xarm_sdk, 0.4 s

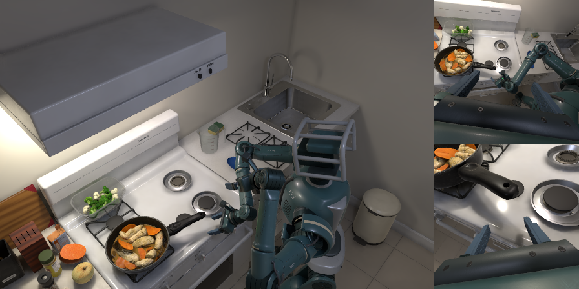R 446 76 957, 76 -1 -65, 5 -100 7, 72. L 300 176 1392, 49 -55 -68, -74 -67 0, 110. Base. Camera 168 1015 2270, 20 -74 -65, -97 -25 -1
right.set_servo_cartesian([445.8, 75.6, 957.1, 174.3, -48.9, 7.0])
right.set_gripper_position(558)
left.set_servo_cartesian([299.7, 176.1, 1392.2, 179.9, -47.1, -48.1])
left.set_gripper_position(850)
base.move(0.0, 0.0, 0.0)

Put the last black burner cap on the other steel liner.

right.set_servo_cartesian([466.7, 42.3, 955.9, 172.6, -45.1, 24.3])
right.set_gripper_position(751)
left.set_servo_cartesian([299.9, 175.9, 1392.0, 179.9, -47.1, -48.1])
base.move(-0.2, 0.0, 0.0)
